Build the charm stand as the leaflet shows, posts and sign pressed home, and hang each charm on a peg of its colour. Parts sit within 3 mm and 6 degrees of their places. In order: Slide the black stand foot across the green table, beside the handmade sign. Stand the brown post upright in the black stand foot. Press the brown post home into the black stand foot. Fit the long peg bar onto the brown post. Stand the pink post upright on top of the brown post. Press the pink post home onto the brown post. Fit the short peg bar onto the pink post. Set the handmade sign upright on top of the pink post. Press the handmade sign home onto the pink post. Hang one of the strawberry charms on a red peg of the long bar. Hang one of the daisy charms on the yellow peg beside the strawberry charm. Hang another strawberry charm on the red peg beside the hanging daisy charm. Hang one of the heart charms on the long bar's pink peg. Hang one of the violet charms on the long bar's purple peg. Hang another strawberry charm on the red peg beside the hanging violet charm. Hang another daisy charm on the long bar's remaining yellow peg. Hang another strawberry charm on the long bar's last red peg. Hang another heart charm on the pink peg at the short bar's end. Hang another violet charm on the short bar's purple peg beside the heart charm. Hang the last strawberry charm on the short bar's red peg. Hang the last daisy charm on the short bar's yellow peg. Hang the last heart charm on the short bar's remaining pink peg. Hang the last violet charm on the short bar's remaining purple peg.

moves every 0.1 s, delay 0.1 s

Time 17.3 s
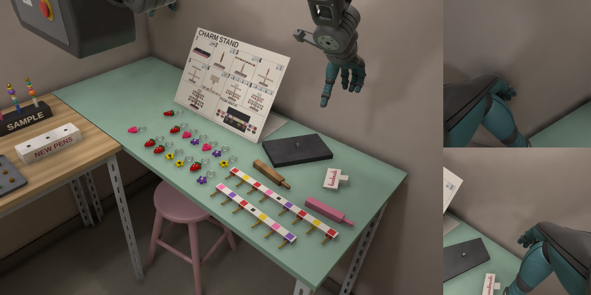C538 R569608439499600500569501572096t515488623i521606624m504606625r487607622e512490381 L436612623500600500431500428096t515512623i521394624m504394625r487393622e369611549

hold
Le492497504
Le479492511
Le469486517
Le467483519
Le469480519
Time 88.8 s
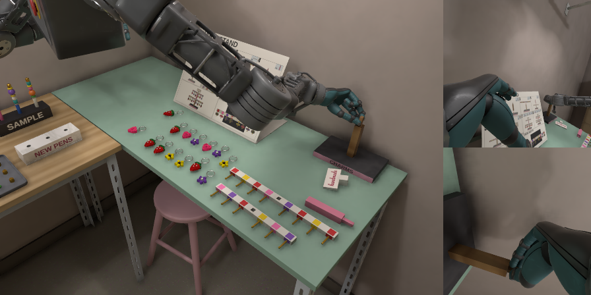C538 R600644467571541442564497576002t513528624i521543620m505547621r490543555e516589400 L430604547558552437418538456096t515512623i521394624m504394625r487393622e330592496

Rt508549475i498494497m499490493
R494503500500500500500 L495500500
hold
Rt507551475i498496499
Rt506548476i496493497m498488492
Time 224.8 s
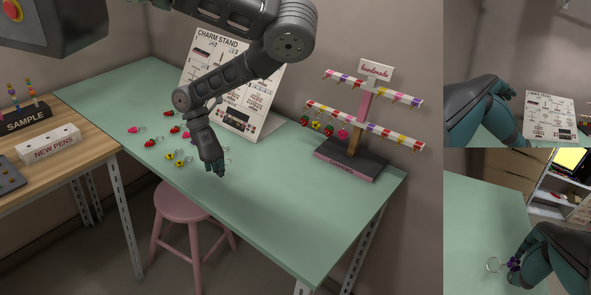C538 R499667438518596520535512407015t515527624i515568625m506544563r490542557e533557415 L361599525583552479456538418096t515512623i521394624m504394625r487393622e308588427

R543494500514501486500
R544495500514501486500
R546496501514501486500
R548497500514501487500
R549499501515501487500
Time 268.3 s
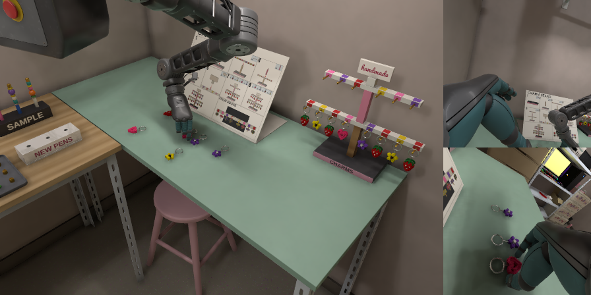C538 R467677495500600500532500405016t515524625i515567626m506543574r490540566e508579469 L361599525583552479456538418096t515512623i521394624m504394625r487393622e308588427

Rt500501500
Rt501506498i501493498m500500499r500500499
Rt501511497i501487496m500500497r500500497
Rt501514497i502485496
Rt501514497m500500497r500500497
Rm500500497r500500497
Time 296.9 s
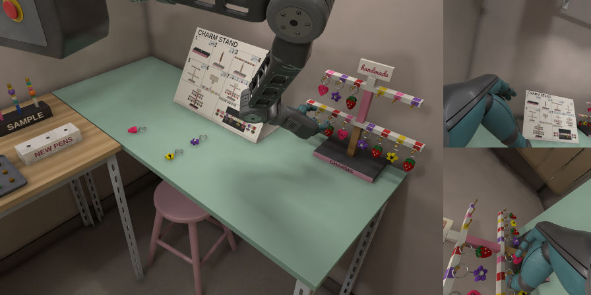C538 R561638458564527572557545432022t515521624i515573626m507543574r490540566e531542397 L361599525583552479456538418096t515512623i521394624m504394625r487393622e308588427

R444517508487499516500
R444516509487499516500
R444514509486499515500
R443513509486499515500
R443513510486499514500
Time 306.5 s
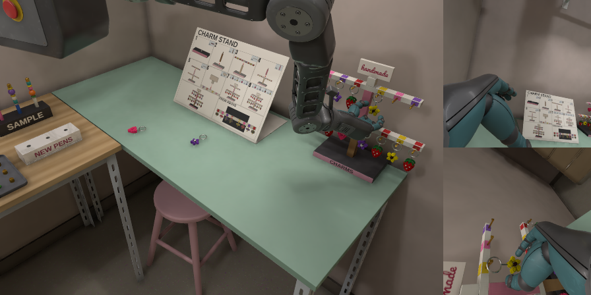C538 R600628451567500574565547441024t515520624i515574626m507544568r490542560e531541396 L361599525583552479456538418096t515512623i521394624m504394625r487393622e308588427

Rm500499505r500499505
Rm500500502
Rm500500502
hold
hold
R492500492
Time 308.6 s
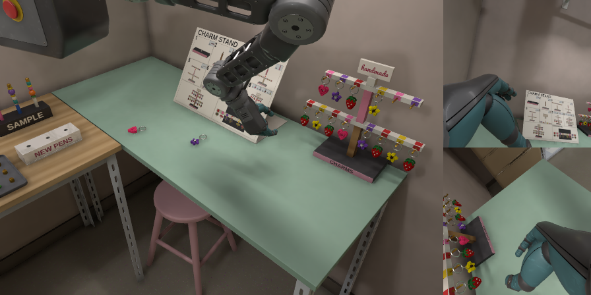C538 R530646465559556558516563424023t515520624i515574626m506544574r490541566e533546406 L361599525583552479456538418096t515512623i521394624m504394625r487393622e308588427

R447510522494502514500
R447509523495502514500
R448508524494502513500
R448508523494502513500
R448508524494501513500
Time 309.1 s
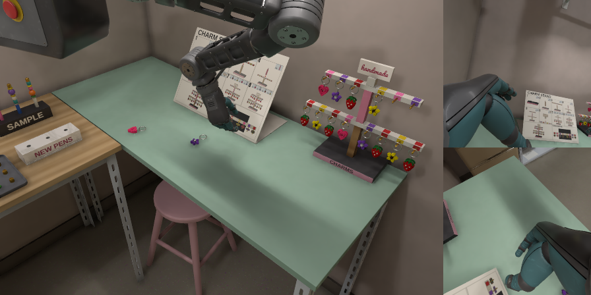C538 R502651476546574549499556417023t515520624i515574626m506544574r490541566e534556425 L361599525583552479456538418096t515512623i521394624m504394625r487393622e308588427

R448508524494501513500e491519545
R448508524493501512500
R447507524493501512500
R447508522492501511500
R447508522492501511500
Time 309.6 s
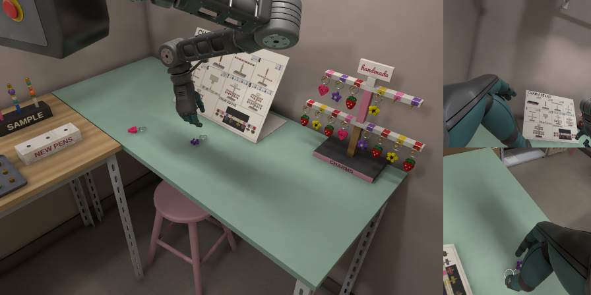C538 R475655487531587539487544411023t515520624i515574626m506544574r490541566e527567448 L361599525583552479456538418096t515512623i521394624m504394625r487393622e308588427

R446508522492501511500
R446507522491501511500
R446508520491500510500
R446508519490500510500
R445509517490501510500
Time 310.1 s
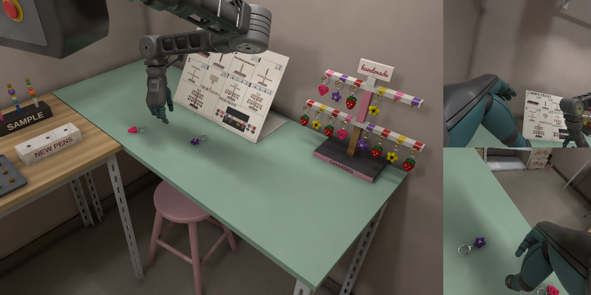C538 R447660497515596523480526406023t515520624i515574626m506544574r490541566e512578466 L361599525583552479456538418096t515512623i521394624m504394625r487393622e308588427

R445509516489501509500
R445509513489502508500e456517527
R446509511489502507500
R455508508490502506500
R466507505492501505500
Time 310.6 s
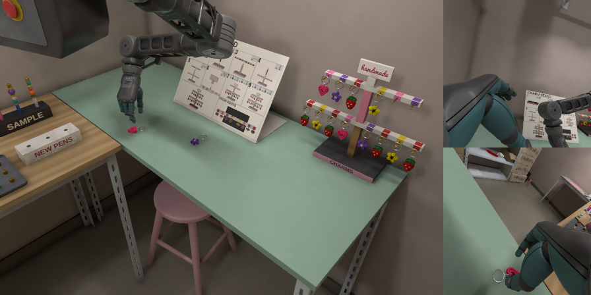C538 R420664503502600504475504403023t515520624i515574626m506544574r490541566e490587478 L361599525583552479456538418096t515512623i521394624m504394625r487393622e308587427

R482504503
R494501501499500501500
hold
hold
hold
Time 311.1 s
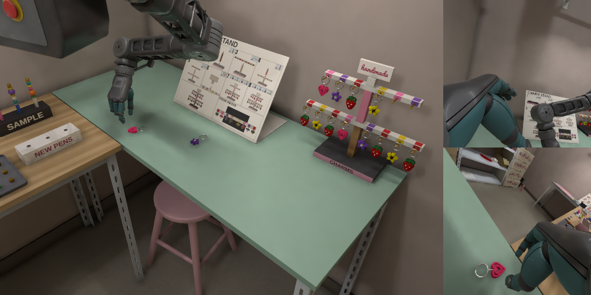C538 R415665503500600500474500403023t515520624i515574626m506544574r490541566e485588479 L361599525583552479456538418096t515512623i521394624m504394625r487393622e308588427

R503509499500499500500
R507517498
R509523497500498500500
R508523498
R505521499
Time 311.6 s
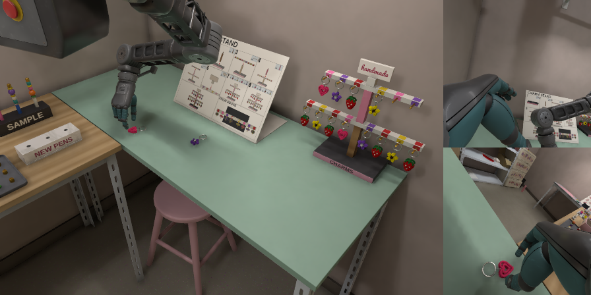C538 R418673502500600500476500403023t515520624i515574626m506544574r490541566e484590478 L361599525583552479456538418096t515512623i521394624m504394625r487393622e308588427

R502516499500499500500
R501509500
hold
hold
Rt500506500i500493500
Rt500502500i500497500
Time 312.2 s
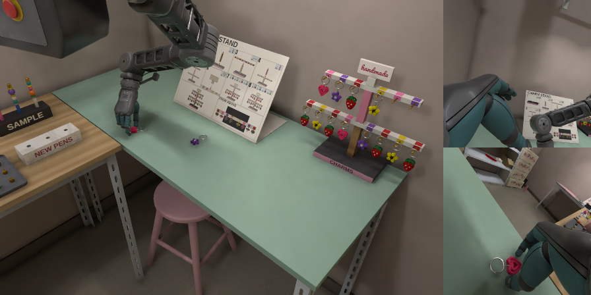C538 R419677502500600500477500403023t515520624i515574626m506544574r490541566e483591477 L361599525583552479456538418096t515512623i521394624m504394625r487393622e308587427

Rt500507499i501492499m500500499r500500499
Rt501512497i502487497m500500497r500500497
Rt501515496i502485496m500500497
Rm500500497r500500497
Rt501512497m500500497r500500497
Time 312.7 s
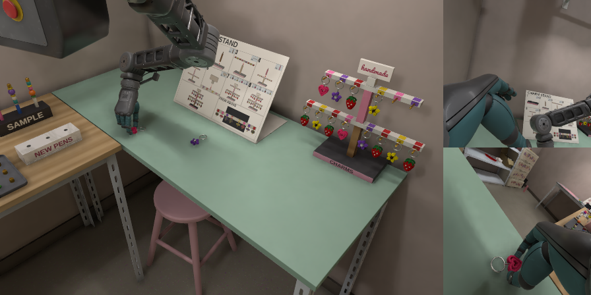C538 R419678502500600500477500403013t515527624i516567625m506544571r490541563e483591477 L361599525583552479456538418096t515512623i521394624m504394625r487393622e308588427

Rm500500497
Rm500500497r500500497
Rm500500497
Rm500500497r500501497
hold
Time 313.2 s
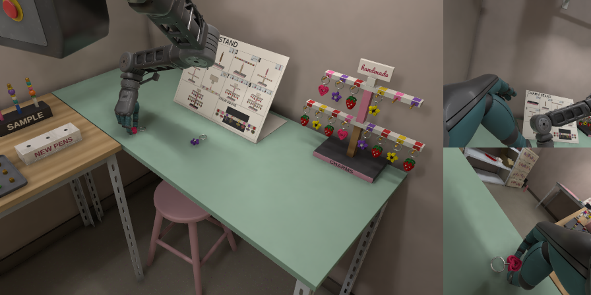C538 R419678502500600500477500403013t515527624i516567625m506544566r490541559e483591477 L361599525583552479456538418096t515512623i521394624m504394625r487393622e308588427

R501494499500500499500m500501497r500501498
R504484498501500499500
R515478495503499496500
R531478489506498492500r500501499e534484495
R544481484508498489500e541480491
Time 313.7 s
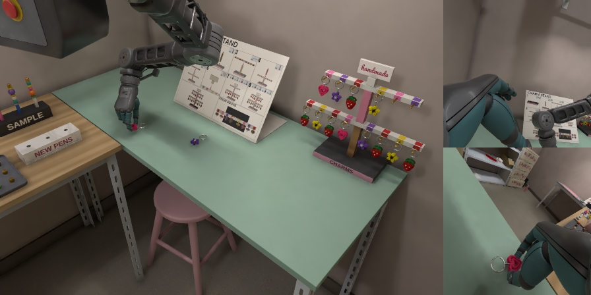C538 R423671501504600503478504403014t515527624i516567625m506545563r490542556e491588476 L361599525583552479456538418096t515512623i521394624m504394625r487393622e308588427

R551482481509497488500
R553483480509497488500
R553484480508497488500
R553485480508497488500
R553486480508497487500
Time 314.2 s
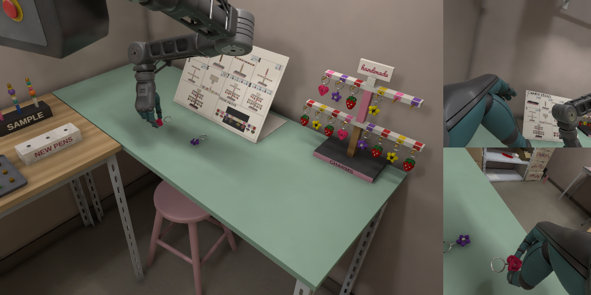C538 R449662492523595519485523404014t515527624i516567625m506545563r490543555e511577467 L361599525583552479456538418096t515512623i521394624m504394625r487393622e308588427

R553487479508498488500
R554488479507498488500
R554488480507497488500
R554488480507497488500
R554488479507497488500
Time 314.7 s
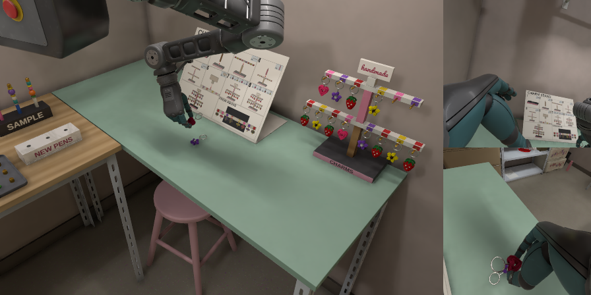C538 R477655483540585533496538408014t515527624i516567625m506545563r490543555e526566451 L361599525583552479456538418096t515512623i521394624m504394625r487393622e308588427

R555489478506498488500
R554489479506498488500
R554489479506497489500e514475458
R554489479507497489500
R555489479507497488500
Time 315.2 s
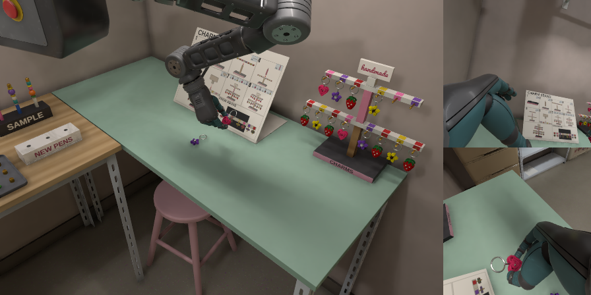C538 R505649472553572545509548413014t515527624i516567625m506545563r490543555e534554429 L361599525583552479456538418096t515512623i521394624m504394625r487393622e308588427

R554489479506497488500e501483447
R554489479506497488500
R555489478506497488500
R555489479506497488500
R555489479506497489500
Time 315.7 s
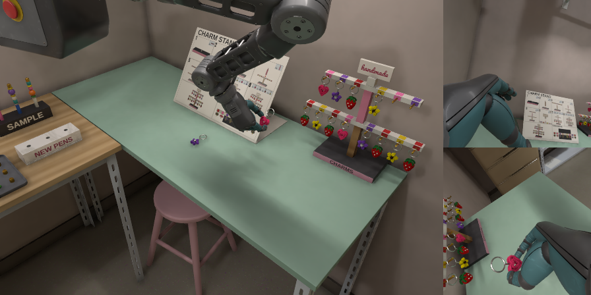C538 R533643462564554555524554419014t515527624i516567625m506545563r490543555e533545405 L361599525583552479456538418096t515512623i521394624m504394625r487393622e308588427

R554488479506497489500
R554488479506497488500
R555488479506497487500
R555487480506497488500
R555486479505496488500
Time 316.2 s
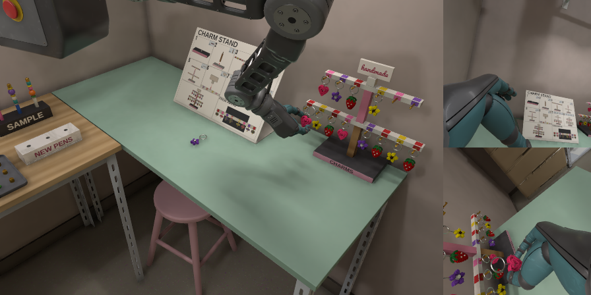C538 R561636452570534563539556427014t515527624i516567625m506545563r490543555e528537390 L361599525583552479456538418096t515512623i521394624m504394625r487393622e308588427

R554486480506496488500e492494486
R554486480506496487500e494497490 Le499502500
R554485480506496487500
R554484481506496487500
R549486483505496488500
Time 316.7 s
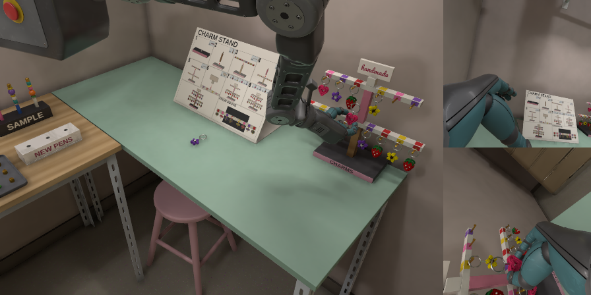C538 R589628443570512571556552436014t515527624i516567625m506545563r490543555e526535386 L361599525583552479456538418096t515512623i521394624m504394625r487393622e307588427

R539488487504496490500
R525492491503498494500
hold
hold
hold
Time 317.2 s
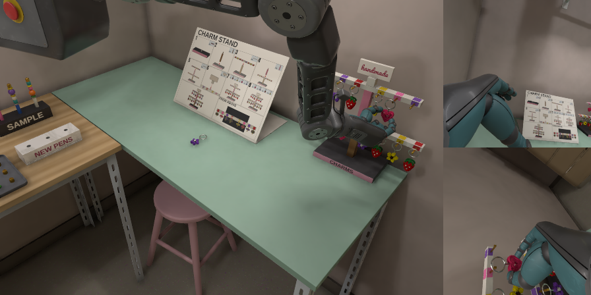C538 R603623438567500574565548441014t515527624i516567625m506545563r490543555e527536387 L361599525583552479456538418096t515512623i521394624m504394625r487393622e307588427

R500500500
R501500501
R505500505
R508501509500500501500
R511501511
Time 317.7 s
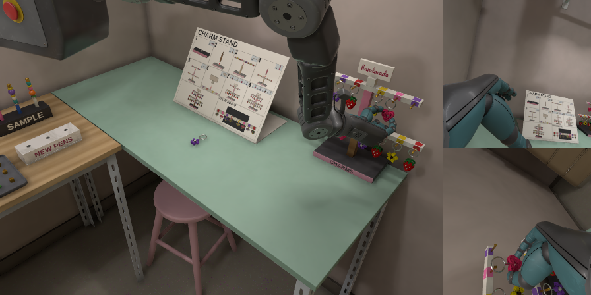C538 R604624440567500574564549441014t515527624i516567625m506545563r490543555e527536389 L361599525583552479456538418096t515512623i521394624m504394625r487393622e307588427

R510501511
R509502510t502512497i501488497
R508503508
R505506506
R502508502t501509498i501491498
